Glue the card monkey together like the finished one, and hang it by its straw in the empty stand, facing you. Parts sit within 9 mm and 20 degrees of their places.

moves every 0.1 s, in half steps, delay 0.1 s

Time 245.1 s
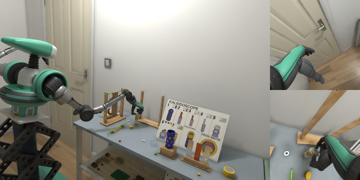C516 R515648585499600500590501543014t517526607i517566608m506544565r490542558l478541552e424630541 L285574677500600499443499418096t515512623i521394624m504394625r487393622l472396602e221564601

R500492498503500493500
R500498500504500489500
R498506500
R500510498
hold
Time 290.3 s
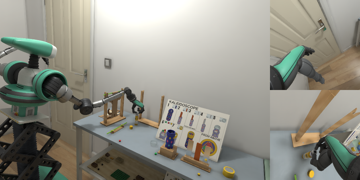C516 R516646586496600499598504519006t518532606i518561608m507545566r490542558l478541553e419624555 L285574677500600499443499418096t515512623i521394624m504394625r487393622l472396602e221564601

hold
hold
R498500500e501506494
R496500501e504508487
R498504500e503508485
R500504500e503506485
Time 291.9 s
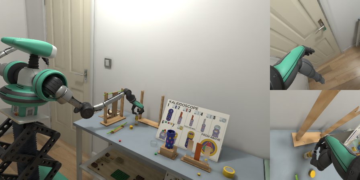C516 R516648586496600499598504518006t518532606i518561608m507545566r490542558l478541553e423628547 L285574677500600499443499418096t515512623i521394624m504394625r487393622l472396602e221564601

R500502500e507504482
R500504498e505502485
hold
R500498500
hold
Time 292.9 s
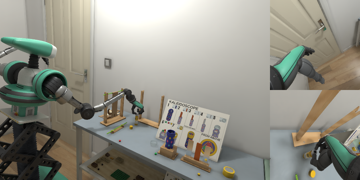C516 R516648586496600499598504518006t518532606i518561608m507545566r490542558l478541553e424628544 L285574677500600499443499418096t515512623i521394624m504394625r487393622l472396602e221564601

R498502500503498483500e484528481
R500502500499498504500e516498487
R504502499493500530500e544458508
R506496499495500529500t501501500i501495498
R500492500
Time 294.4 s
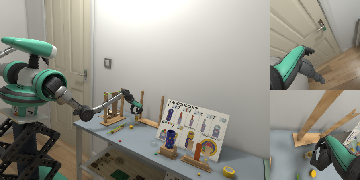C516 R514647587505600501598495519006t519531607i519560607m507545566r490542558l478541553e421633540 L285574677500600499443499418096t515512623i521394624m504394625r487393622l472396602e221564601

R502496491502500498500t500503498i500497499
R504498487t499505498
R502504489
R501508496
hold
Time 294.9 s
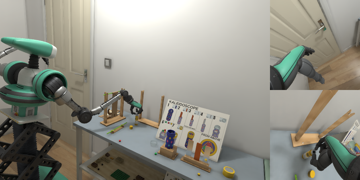C516 R514647585506600502598493519006t518532607i518560608m507545566r490542558l478541553e421633539 L285574677500600499443500418096t515512623i521394624m504394625r487393622l472396602e221564601

R502508500499500504500
R504506499496500521500
R506500499492500534500i500498499
R502496500497500519500t500501499i500498500
R498498500501500494500
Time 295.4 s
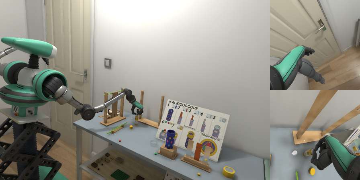C516 R514648585491600498598509519000t518536605i519556606m507545566r490542558l478541553e426627542 L285574677500600499443499418096t515512623i521394624m504394625r487393622l472396602e221564601

R496500501502500487500t500501499i500498500
Rt500502500i500498500
Ri500498500
Ri500498500
R500498500t500501501i500498501m500499509r500498508l501499507
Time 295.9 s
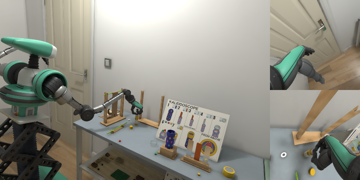C516 R514648585497600499598504519000t518538605i519554606m507545566r490542558l478541553e424630541 L285574677500600499443499418096t515512623i521394624m504394625r487393622l472396602e221564601

R500492500t500503501i500497501
R500488500500500498500t500503501i500498501r500499506
R500492500500500492500t500504501l500500501
R498500498504500487500t500500499i500499499
R496504499504500487500t500502498i501497498m500500498r500501498l500500498
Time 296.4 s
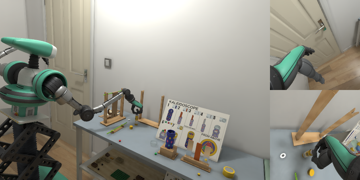C516 R514647585502600500598498519000t518540607i519552608m507543574r490540566l479539560e423631540 L285574677500600499443499418096t515512623i521394624m504394625r487393622l472396602e221564601

R498504500502502491500i501496498m500500497r500500497l500500497
R500506500501502496500t500502499m500500497r500500497
R500508500m500500497r500500497l500500498
Rm500500497r500501498l500501498
R502502500499500506500r500501498
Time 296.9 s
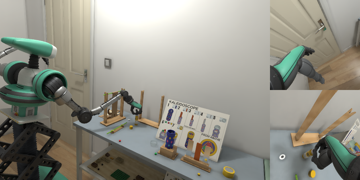C516 R514648585506600501598494518000t517540606i520551608m507544570r490540562l478539556e421633539 L285574677500600499443499418096t515512623i521394624m504394625r487393622l472396602e221564601

R504502499495500525500
R504500499493500536500m500500499
R502496502495500525500i500499499l501500500
R500492502
R498492509t500502499
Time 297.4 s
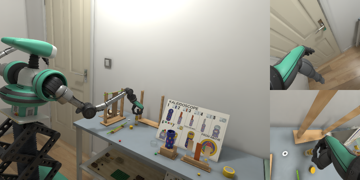C516 R514648585487599497597513518000t517540606i519551607m507544568r490541561l479540555e428626543 L285574677500600499443499418096t515512623i521394624m504394625r487393622l472396602e221564601

R498496513
R498506509
R499510504
R500506500
R500502500503500495500
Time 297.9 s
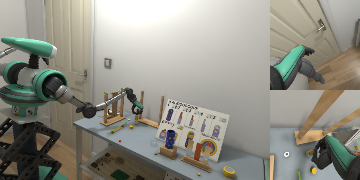C516 R514648587488599497598513518000t517540606i519551607m507544568r490541561l479540555e427625544 L285574677500600499443499418096t515512623i521394624m504394625r487393622l472396602e221564601

R498502498506500477500t500501499
R496500499507500464500
R496494499503498473500
R500490500
R509492496
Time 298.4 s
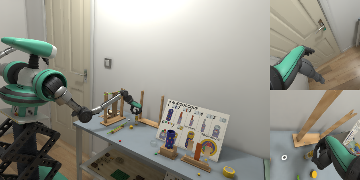C516 R514647587506600501598494519000t517539605i519551607m507544568r490541561l479540555e421633540 L285574677500600499443499418096t515512623i521394624m504394625r487393622l472396602e221564601

R513498493
R509506496
R502508500
hold
R500502500499500506500
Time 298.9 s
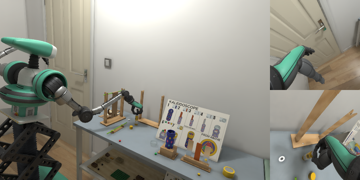C516 R516648586506600501598494519000t517539605i519551607m507544568r490541561l479540555e422632540 L285574677500600499443499418096t515512623i521394624m504394625r487393622l472396602e221564601

R504502499497502525500
R504502499494500534500
R502500500498500513500t501503499i501497499m500500499r500501499l500500499
R498500500502500491500m500501498r500501498
R496500501502500489500t501504499i500497499l500500498
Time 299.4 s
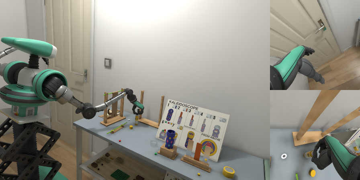C516 R516648586493600499598507518000t517539605i520550607m507544568r490542560l479540555e427626543 L285574677500600499443499418096t515512623i521394624m504394625r487393622l472396602e221564601

hold
R500500500500500498500m500500499
Rr499500499
Rt500503499
Rt500501499i500499499
R500498500t500497500i499505500m500500502r500500502l500500502
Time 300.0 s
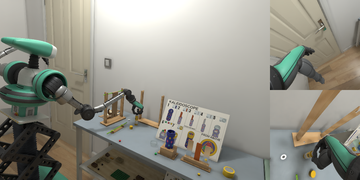C516 R515648586496600499598504519000t517540606i519551607m507544566r490542558l478540553e425629542 L285574677500600499443499418096t515512623i521394624m504394625r487393622l472396602e221564601

R502494500t500490501i498513501m500499505r500500504l500499504
R502490500t500488501i498515501m499500505r500499503l500499503
R500488500m499501504r500500502
R500486500m500500502r500500502l501500502
R498486500500498500500m500500502r500500502
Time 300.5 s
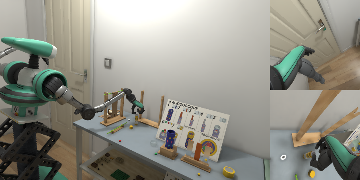C516 R516647586496600499598504519012t517528607i517566608m506544571r490541562l478539556e426628542 L285574677500600499443499418096t515512623i521394624m504394625r487393622l472396602e221564601

R496486503500492500500m500500502r500500502
R492488510500482500500m500500502r500500502l500500502
R485494517500464498500
R477502527500448498500r500499501
R473504530502440498500r500499501
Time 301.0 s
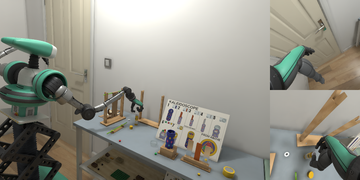C516 R513644589497600498593503537013t517527607i517567608m506544574r490541565l478539559e426628541 L285574677500600499443499418096t515512623i521394624m504394625r487393622l472396602e221564601

R473506532502438500500
R473506532502438500500
R473506532502438500500
R473504532502438500500
R473510532502438500500
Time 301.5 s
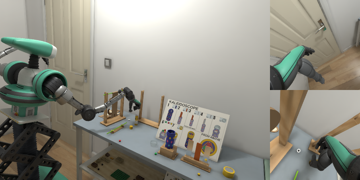C516 R505646598499600499554501584013t517527607i517567608m506544574r490540566l478539560e428628539 L285574677500600499443499418096t515512623i521394624m504394625r487393622l472396602e221564601

R473528530502438498500
R475550527502444500500
R484578521502460500500
R492588512502476500500
R495576505500488500500
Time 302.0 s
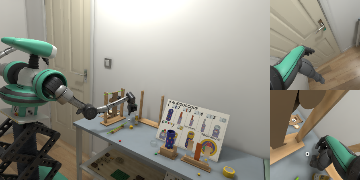C516 R500661604500600500514500599013t517527607i517567608m506544574r490540566l478539560e430626538 L285574677500600499443499418096t515512623i521394624m504394625r487393622l472396602e221564601

R498548500
R500522500
R500506500
hold
hold
hold
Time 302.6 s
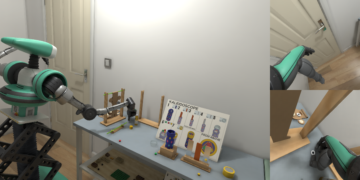C516 R500667605500600500512500599013t517527607i517567608m506544574r490540566l478539560e429627538 L285574677500600499443499418096t515512623i521394624m504394625r487393622l472396602e221564601

hold
R498502498
R495506497
R495510497
R498510498
R500508500
hold
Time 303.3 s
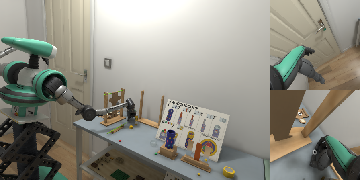C516 R499670604500600500512500599013t517527607i517567608m506544574r490540566l478539560e428628538 L285574677500600499443499418096t515512623i521394624m504394625r487393622l472396602e221564601

R500504500
R500504500
R500504500
R500504500
R500504500
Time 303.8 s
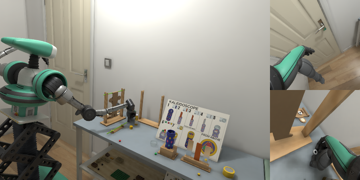C516 R499671604500600500513500599013t517527607i517567608m506544574r490540566l478539560e428628538 L285574677500600499443499418096t515512623i521394624m504394625r487393622l472396602e221564601

R500504500
R500500500
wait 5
Rt500504500i500497500
Rt500505500i500495500
hold
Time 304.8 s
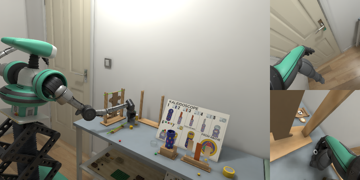C516 R499671604500600500513500599011t517529607i517565608m506544574r490540566l478539560e428628538 L285574677500600499443499418096t515512623i521394624m504394625r487393622l472396602e221564601

Ri500495500
Rt500499500i500499500
Rt500499499i500498499m500500499r500500499l501500499
R500502498t501501498i501497498m500500497r500500497l501500497
Rt501503498i501496498
R500502498m500500497r500500497
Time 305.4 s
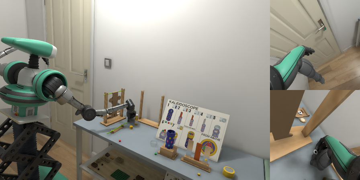C516 R499671604500600500513500599006t518532605i518562607m506544571r490540563l479539557e428628538 L285574677500600499443499418096t515512623i521394624m504394625r487393622l472396602e221564601

Rm500500497r500500497l500500498
R500502500m500500497l500500498
R500504500t500501500m500500497r500500497l500500498
Rm500500497r500501498l500501498
R500502498
hold
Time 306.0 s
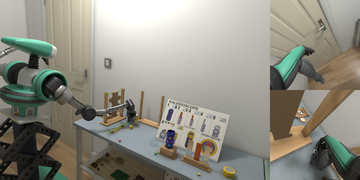C516 R499671604500600500513500599006t518532606i518562607m506544566r490541559l478540554e428628538 L285574677500600499443499418096t515512623i521394624m504394625r487393622l472396602e221564601

Rr500501499l500501499
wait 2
R500500500
R500496500
R500492498
R500490498
R500486498
R500482500
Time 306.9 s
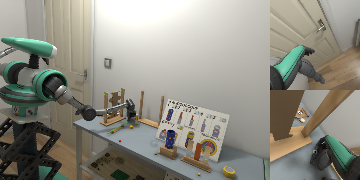C516 R499670604500600500512500599006t518532606i518562608m506544566r490542558l478541553e429628538 L285574677500600499443499418096t515512623i521394624m504394625r487393622l472396602e221564601

R500478500i501495498
R500472498t500502499i500497500
R499448496t499501501i499500502m500500509r500498508l501498507
R499452496t500504501i500497502
Rm500500507r500499506
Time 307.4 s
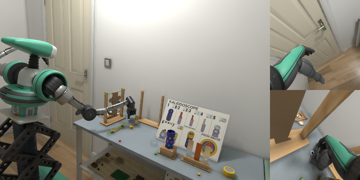C516 R499663604500600500513500599002t518534605i519557607m506544568r490541560l478541554e429627537 L285574677500600499443499418096t515512623i521394624m504394625r487393622l472396602e221564601

Rt500504500i501495500
R500500500t500499500i500500499
Rt500493500i499510500
Rt499490500i498513500
hold
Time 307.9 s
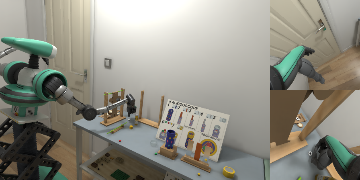C516 R499660604500600500513500599004t518533606i518560608m506544575r490540566l479539560e430627537 L285574677500600499443499418096t515512623i521394624m504394625r487393622l472396602e221564601

Rt500496500
Rt500499500
hold
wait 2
R500510500
R502526502
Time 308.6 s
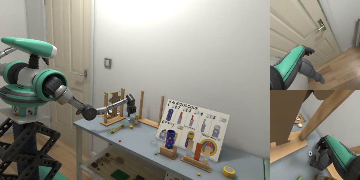C516 R499661604500600500513500599013t517528606i517567608m506544575r490540566l479539560e429627537 L285574677500600499443499418096t515512623i521394624m504394625r487393622l472396602e221564601

R503536504
R503534504
R500522502
R500508500
hold
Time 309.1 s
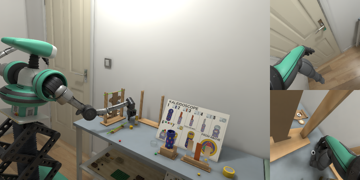C516 R499667604500600500513500599013t517527606i517567608m506544575r490540566l479539560e429627538 L285574677500600499443499418096t515512623i521394624m504394625r487393622l472396602e221564601

hold
R500500498
R498504498
R498506498
R498508498
R500510500
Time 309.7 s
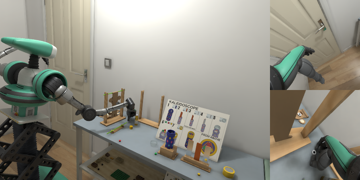C516 R499669604500600500513500599013t517527606i517567608m506544575r490540566l479539560e429628537 L285574677500600499443499418096t515512623i521394624m504394625r487393622l472396602e221564601

R500508500
R500504500
R500504500
R500504500
R500504500
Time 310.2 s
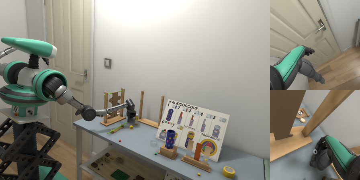C516 R499670604500600500512500599013t517527606i517567608m506544575r490540566l479539560e428628537 L285574677500600499443499418096t515512623i521394624m504394625r487393622l472396602e221564601

R500504500
R500504500
R500504500
R500506500
R500500500
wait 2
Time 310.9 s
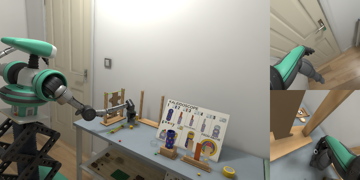C516 R499671604500600500513500599012t517527606i517566607m506544575r490540566l479539560e429628537 L285574677500600499443499418096t515512623i521394624m504394625r487393622l472396602e221564601

Ri500501501
hold
hold
R500500498t500505500i500495500
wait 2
R500500500i500501500
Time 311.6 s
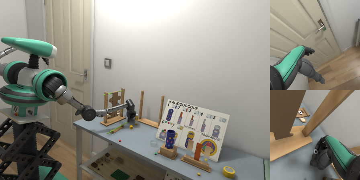C516 R499671604500600500512500599007t517531606i518563608m506544575r490540566l479539560e428628537 L285574677500600499443499418096t515512623i521394624m504394625r487393622l472396602e221564601

Rt500501500i500501500
Rt500502500
R500502500t500503500
Rt500499500
Rt500500499i500497499m500500499r500500499l500500499
Rt501503498i501495498m500500497r500500497l500500497
Rt501504498i501495498
Rt501504498m500500497r500500497l501500497
Rm500500497r500500497l501501498
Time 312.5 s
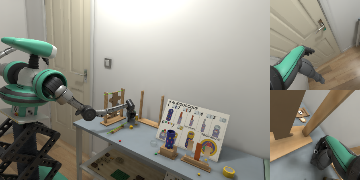C516 R499671604500600500513500599005t518533606i518563607m507544571r490540563l479539557e428628537 L285574677500600499443499418096t515512623i521394624m504394625r487393622l472396602e221564601

R500502498m500500497r500500497l501501498
Rm500500497r500500497l500500498
Rm500500497r500500497l500500498
Rm500500497l500500498
Rm500500497r500501498l500501498
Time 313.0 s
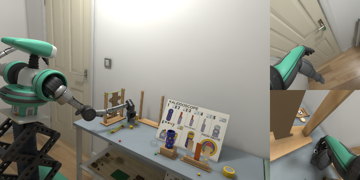C516 R499671604500600500513500599005t518533606i518563607m507544566r490540559l479540553e428628537 L285574677500600499443499418096t515512623i521394624m504394625r487393622l472396602e221564601

R500502500m500500497l500501498
hold
Rm500501498r499501499l500501499
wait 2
R500502498500498500500r500502499
R499502496500494500500
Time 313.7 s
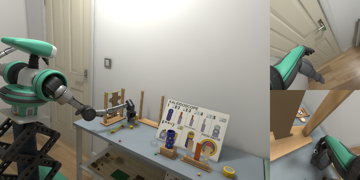C516 R499671604500600500512500599006t518533605i518563607m507545563r490542556l478542551e429628537 L285574677500600499443499418096t515512623i521394624m504394625r487393622l472396602e221564601

R499502496500492500500
R499502496500492500500
R499502496500492500500i501495499
R499502494500492500500
R499502494498494500500t500503499
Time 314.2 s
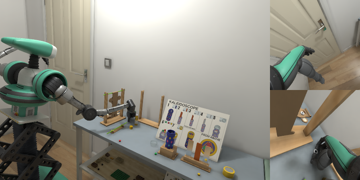C516 R499671604500600501506499600005t518534605i518564607m507545563r490543556l478542551e430627537 L285574677500600499443499418096t515512623i521394624m504394625r487393622l472396602e221564601

R499504494498494500500
Ri501494498
hold
R497504494500498500500
hold
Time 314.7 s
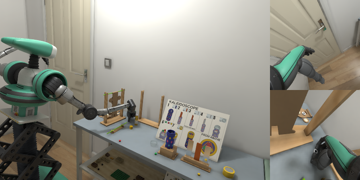C516 R499671604500600500502500600005t518535605i518564608m507545563r490543556l478542551e431626537 L285574677500600499443499418096t515512623i521394624m504394625r487393622l472396602e221564601

hold
Rt500505498i502490496m500500501
R499504492500498500500t500510496i502485493
Rt500510495
R499504492498496500500
R498504490i503485492m500500499
hold
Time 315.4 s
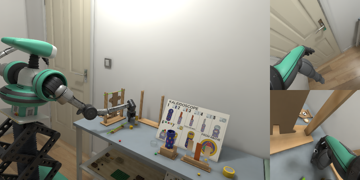C516 R499671603500600500500500600004t518536605i517565608m507545564r490543556l478542551e431625537 L285574677500600499443499418096t515512623i521394624m504394625r487393622l472396602e221564601

R498504490500498500500
hold
hold
R498504490498504500500t501511494i504482490
R498504488498508500500t501514492i504479488
